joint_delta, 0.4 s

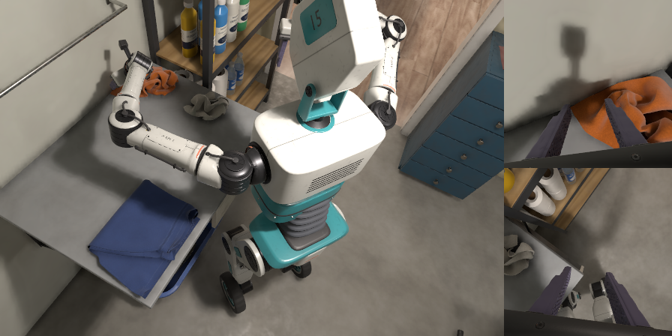R joints 114 41 -84 105 -71 104 -86, 423 -172 403, 9 0 -100, -45 -89 -4, 60. L joints 90 43 -98 71 -121 57 -121, 721 372 233, 61 21 -77, 33 -94 0, 60. Torso joints 335. Base. Camera -340 497 1201, 44 -35 -83, -47 -88 12

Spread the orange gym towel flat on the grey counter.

L496503501498501493498500 B500500500
